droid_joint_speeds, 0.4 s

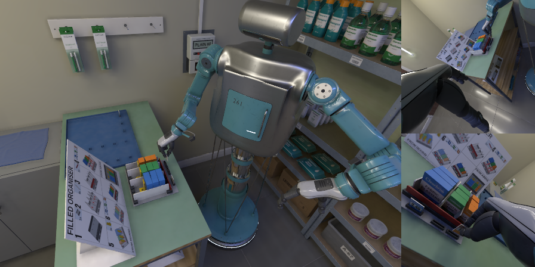R joints -12 27 -20 129 -16 -89 65, 329 -279 80, 2 -2 -100, 81 -59 3, 0, tips 15 40 124, 18 51 126, 6 45 62. L joints 29 63 -9 109 95 -86 -37, 400 329 303, 0 0 -100, -42 91 0, 96, tips 15 12 123, 21 -106 124, 4 -106 125. Torso joints 450. Base. Camera 886 265 857, -66 -41 -63, -57 82 6

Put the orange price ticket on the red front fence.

[0.02, -0.02, -0.04, -0.03, -0.07, -0.02, 0.00, 1.00, 0.003, -0.001, 0.000, 0.000, 0.000, 0.000, 0.000, 0.000, 0.000, 0.00, 0.00, 0.00, 0.00, 0.00, 0.00, 0.00, 0.00, 0.000, 0.000, 0.000, 0.000, 0.000, 0.000, 0.000, 0.000, 0.000, 0.000, 0.000, 0.000, 0.000]
